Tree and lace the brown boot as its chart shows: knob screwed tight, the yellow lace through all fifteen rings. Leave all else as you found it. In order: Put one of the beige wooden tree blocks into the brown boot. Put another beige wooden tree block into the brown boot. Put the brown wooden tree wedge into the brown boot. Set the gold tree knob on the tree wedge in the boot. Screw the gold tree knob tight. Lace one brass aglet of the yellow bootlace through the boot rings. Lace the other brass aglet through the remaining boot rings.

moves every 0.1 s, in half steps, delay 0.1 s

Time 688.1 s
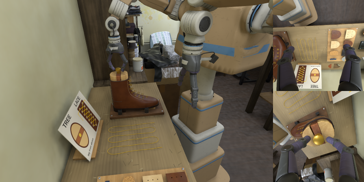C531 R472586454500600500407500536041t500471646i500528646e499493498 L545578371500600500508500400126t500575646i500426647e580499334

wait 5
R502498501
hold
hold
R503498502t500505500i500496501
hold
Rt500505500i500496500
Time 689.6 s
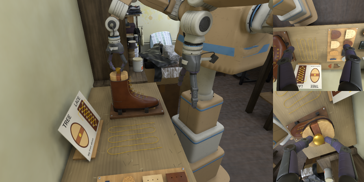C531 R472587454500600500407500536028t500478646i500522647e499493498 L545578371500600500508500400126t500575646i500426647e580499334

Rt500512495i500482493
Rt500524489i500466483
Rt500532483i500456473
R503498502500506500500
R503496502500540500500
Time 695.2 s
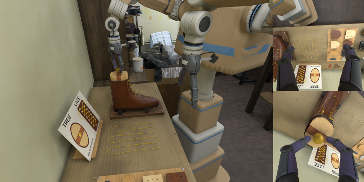C531 R472587454500600500566500425041t500471646i500529647e498495499 L545578371500600500508500400126t500575646i500426647e580499334

R502496501498386499500
R503498502500386500500e500504493
R504498501500384500500e499508494
R503498502500384500500
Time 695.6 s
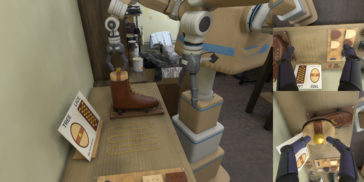C531 R473587454500600500600500502041t500471646i500529647e498495499 L545578371500600500508500400126t500575646i500426647e580499334

R502496501500382500500e501502496
R503496502500384500500e497510498
R503498502498382499500
R503498502498386499500e501502496
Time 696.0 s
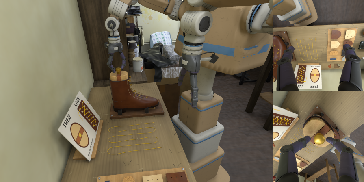C531 R473587454500600500562499578041t500471646i500529647e498496499 L545578371500600500508500400126t500575646i500426647e580499334

R503498502500384500500e499504494
R503498502500382500500
R502498501500384500500e502502494
R502498501497384500500e497510498
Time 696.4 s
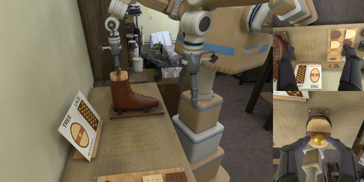C531 R473587454501600501480499598041t500471646i500529647e498495498 L545578371500600500508500400126t500575646i500426647e580499334

R502498504498384499500
R503496502500390500500
R503496502500406500500
R503496502500440500500
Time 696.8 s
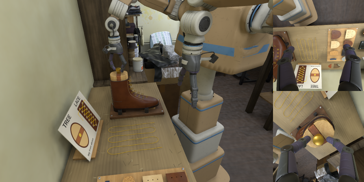C531 R472587454500600500414500551041t500471646i500529647e499494498 L545578372500600500508500400126t500575646i500426647e580499334

hold
hold
hold
Rt500504501i500495500
hold
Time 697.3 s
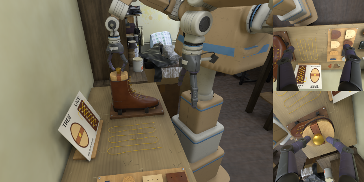C531 R472587454500600501407500536041t500471646i500529647e500492497 L545578371500600500508500400126t500575646i500426647e580499334

Rt500504500i500495500
Rt500506500i500495500
Rt500506500i500495500
R502498501i500495500
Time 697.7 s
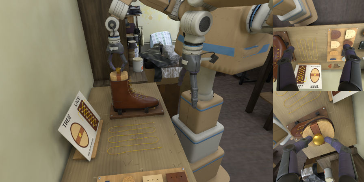C531 R473587454500600501407500536029t500477646i500523647e500492497 L545578371500600500508500400126t500575646i500426647e580499334

Rt500501500i500499500
Rt500512495i500482493
Rt500524489i500466483
Rt500532483i500456473
R503496502499522502500i500457474
R503496502499560502500i500457474
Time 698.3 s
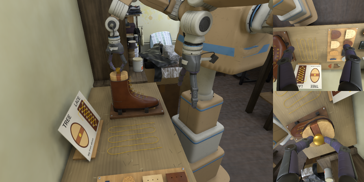C531 R472587454500600501407500536023t500480646i500520646e500492497 L545578371500600500508500400126t500575646i500426647e580499334

R503496502500592500500
R503496502500610500500
R503496502500614500500
R504496501500616500500
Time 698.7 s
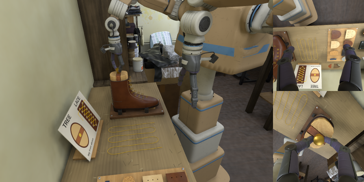C531 R472587454500600500445500583023t500481645i500520646e498496499 L545578372500600500508500400126t500575646i500426647e580499334

R504496501500614500500
R503496502500614500500e495516496
R503498502500616500500e499506494
R504496501502618501500
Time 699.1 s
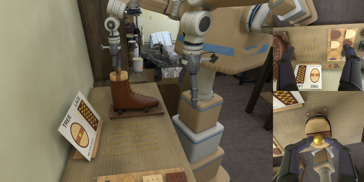C531 R472587454500600500528500596023t500481645i500520646e496500500 L545578372500600500508500400126t500575646i500426647e580499334

R504496501502618501500e501502491
R503496502500616500500
R503496502500616500500e502500494
R503496502500616500500e503496492
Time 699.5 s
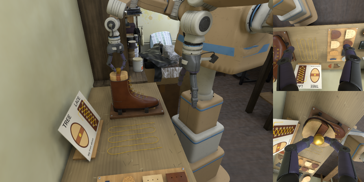C531 R472587454500600500592500540023t500481645i500520646e496500500 L545578372500600500508500400126t500575646i500426647e580499334

R504496501500616500500e502500494
R503496500500616500500e502502494
R502496501500614500500e501500491
R502496501502614501500
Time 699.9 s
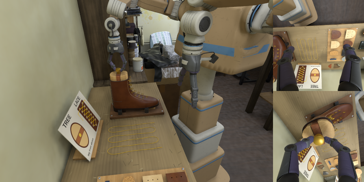C531 R473587454501600500589499455023t500481645i500520646e496500500 L545578372500600500508500400126t500575646i500426647e580499334

R503496502502618501500e500504493
R503496502500620500500e502498497
R500496503500618500500e502498494
R500496503500616500500e502500494
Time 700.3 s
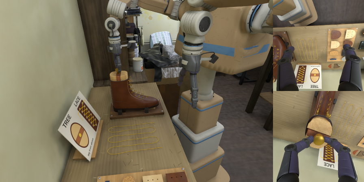C531 R473587454500600500523500403023t500481645i500520646e496500500 L545578371500600500508500400126t500575646i500426647e580499334

R502496501500616500500e501502496
R502496501502618501500e501504496
R500496503502614501500
R503496502500604500500e500504497
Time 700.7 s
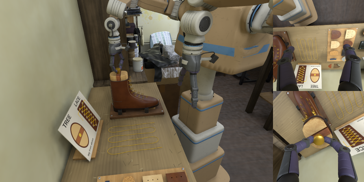C531 R473587454501600500440501420023t500481645i500520646e496500500 L545578371500600500508500400126t500575646i500426647e580499334

R502496504500580500500
R503496502500538500500
hold
R503496502
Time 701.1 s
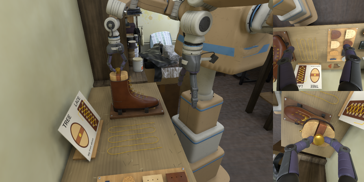C531 R472587454501600500407501464023t500481645i500520646e496501500 L545578371500600500508500400126t500575646i500426647e580499334

hold
hold
hold
R503494502
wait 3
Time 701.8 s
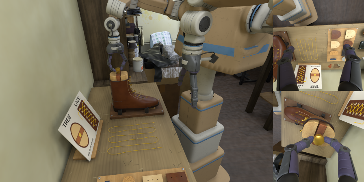C531 R472587454501600500407501464023t500481645i500520646e496501500 L545578372500600500508500400126t500575646i500426647e580499334

Rt500516494i500475490
Rt500501500i500499500
Rt500498500i500502500
Rt500496500i500504500
Rt500493499i500506499
Rt500492500i500506500
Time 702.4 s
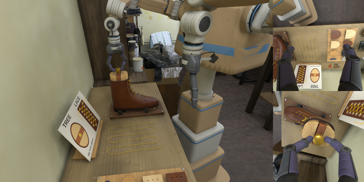C531 R472586454501600500407501464030t500477646i500523646e496501500 L545578372500600500508500400126t500575646i500426647e580499334

Rt500495500
hold
R503498502499478502500
R503498502499438502500e506486492
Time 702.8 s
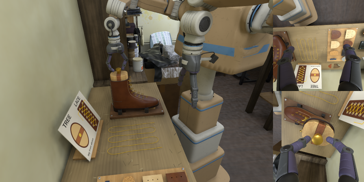C531 R472586454501600500407501462041t500471646i500528646e496501500 L545578371500600500508500400126t500575646i500426647e580499334

R503498502500408500500
R503496502500392500500
R503498502500384500500
R503496502500384500500
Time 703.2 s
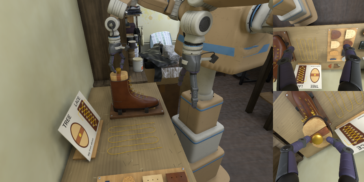C531 R472586454500600500454500411041t500471646i500528646e497497499 L545578371500600500508500400126t500575646i500426647e580499334

R503498502500384500500e504496491
R502498501500384500500
R503498502498386499500e499506494
R503496502498386499500e497510498
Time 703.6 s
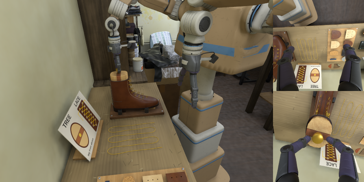C531 R472586454500600500539500408041t500471646i500528646e498495498 L545578371500600500508500400126t500575646i500426647e580499334

R502498504500386500500
R503498502500384500500e500502493
R504496501500384500500e498508496
R502498501500386500500
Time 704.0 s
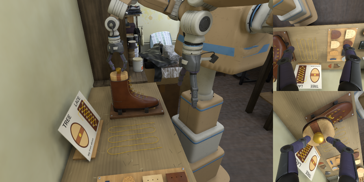C531 R473586454501600500595499470041t500471646i500528646e498495499 L545578371500600500508500400126t500575646i500426647e580499334

R502498504500384500500e502502494
R503496502497384500500e498504496
R503498502498384499500e500504497
R503498502500384500500e500504493
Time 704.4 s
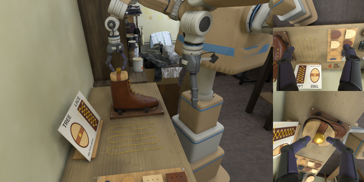C531 R472586454501600500584499554041t500471646i500528646e498495499 L545578371500600500508500400126t500575646i500426647e580499334

R502498501499386502500e499506494
R503498500499384502500e499504494
R503498502500384500500
R503496502500386500500e499504494
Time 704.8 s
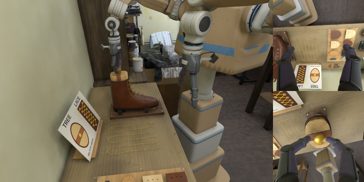C531 R472587454500600500513500599041t500471646i500528646e498495499 L545578371500600500508500400126t500575646i500426647e580499334

R503496502498384499500
R503498502498386499500e501504496
R503498502500390500500
R502498504500394500500
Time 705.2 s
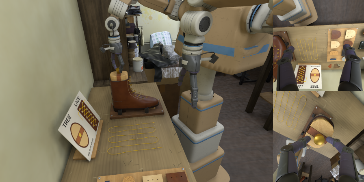C531 R473587454501600500433500574041t500471646i500528646e498495499 L545579372500600500508500400126t500575646i500426647e580499334

R502496501500422500500
R503496502500462500500
R503498502
R502498501
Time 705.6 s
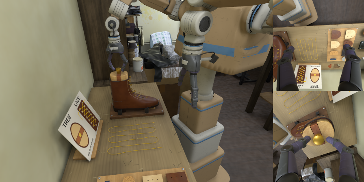C531 R473586454500600501407500536041t500471646i500528646e499493498 L545578371500600500508500400126t500575646i500426647e580499334

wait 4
R503498502
hold
hold
Rt500504500i500495500
hold
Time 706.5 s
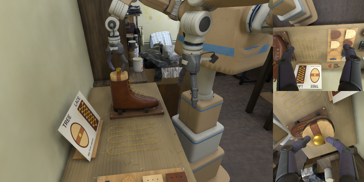C531 R472587454500600501407500536041t500471646i500528646e499493498 L545578371500600500508500400126t500575646i500426647e580499334

Rt500504500
Rt500504500i500495500
Rt500504500i500495500
Rt500504500i500495500
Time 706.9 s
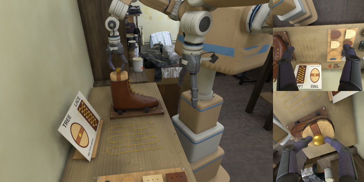C531 R472587454500600501407500536030t500476646i500523646e499493498 L545578371500600500508500400126t500575646i500426647e580499334

Rt500501500i500495500
Rt500510497i500484494
Rt500522491i500468484
Rt500531484i500457473
R503498502500520500500i500458474
R503498502500556500500t500530485i500457474
